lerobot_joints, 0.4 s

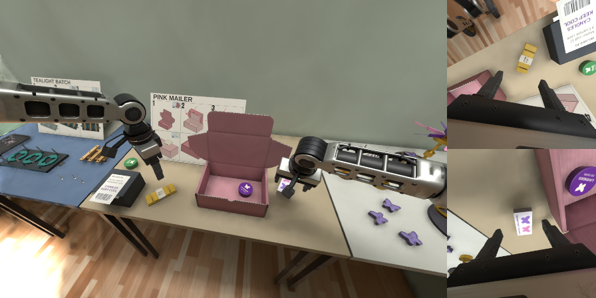R joints 69 44 -88 104 54 -79 83, 479 -196 96, 29 -11 -95, 33 94 -1, 82. L joints 107 48 -125 98 99 -67 2, 456 260 158, -1 0 -100, 68 74 -1, 75. Torso joints 470. Base. Head 5 41. Camera 124 7 551, 75 6 -66, 8 -100 0
{"right_j1.pos": 69.5, "right_j2.pos": 43.6, "right_j3.pos": -88.5, "right_j4.pos": 103.6, "right_j5.pos": 54.1, "right_j6.pos": -79.0, "right_j7.pos": 83.5, "right_grip.pos": 75, "left_j1.pos": 107.4, "left_j2.pos": 48.4, "left_j3.pos": -124.8, "left_j4.pos": 98.4, "left_j5.pos": 99.4, "left_j6.pos": -67.4, "left_j7.pos": 1.9, "left_grip.pos": 68, "t1.pos": 469.9, "forward.pos": 0.0, "left.pos": 0.0, "turn_left.pos": 0.0, "pan.pos": 4.6, "tilt.pos": 41.4}

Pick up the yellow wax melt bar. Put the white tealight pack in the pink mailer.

{"right_j1.pos": 67.4, "right_j2.pos": 41.3, "right_j3.pos": -90.2, "right_j4.pos": 96.8, "right_j5.pos": 52.9, "right_j6.pos": -73.9, "right_j7.pos": 81.6, "right_grip.pos": 75, "left_j1.pos": 95.1, "left_j2.pos": 48.0, "left_j3.pos": -124.2, "left_j4.pos": 93.1, "left_j5.pos": 92.5, "left_j6.pos": -59.4, "left_j7.pos": -6.8, "left_grip.pos": 68, "t1.pos": 472.1, "forward.pos": 0.0, "left.pos": 0.0, "turn_left.pos": 0.0, "pan.pos": 4.6, "tilt.pos": 41.4}
